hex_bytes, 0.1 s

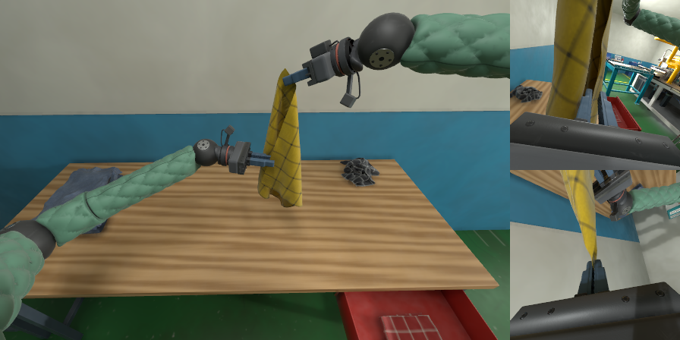R 85 177 551, -71 47 53, -60 0 -80, 2. L 48 414 526, 99 4 -17, -17 0 -99, 12. Base. Head 0 40. Camera 1604, 0 65 76, 100 0 0

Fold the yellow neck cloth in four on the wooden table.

800800800800800800FF37768007DA800800800E32800800800800800
